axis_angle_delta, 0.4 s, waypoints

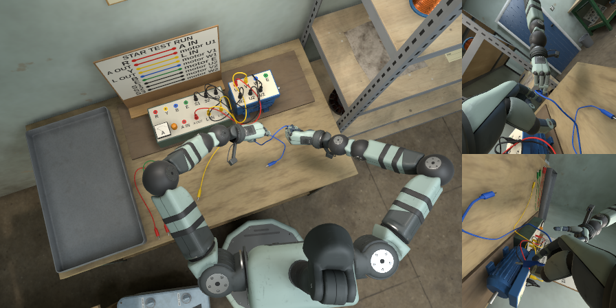R 531 -87 994, 76 23 -61, -23 97 8, 0, tips 7 31 104, 14 50 105, 6 38 52, -8 36 47. L 499 28 1028, 7 -31 -95, -20 93 -32, 25, tips 12 -13 105, 12 -65 105, 6 -37 62, -8 -34 56. Base. Camera 147 166 2268, 24 -2 -97, -10 -100 0

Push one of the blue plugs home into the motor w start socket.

right position: 1.8 0.0 1.9; rotation: -0.53 -0.52 0.67 7.1; gripper: 0.0; thumb: 0.4 1.2 -0.4; index: 0.1 -1.1 -0.4; middle: 0.0 0.0 0.1; ring: 0.0 0.0 0.0
left position: 0.0 0.0 0.0; middle: 0.0 0.0 -0.1; ring: 0.0 0.0 0.0
base: 0.0 0.0 0.0
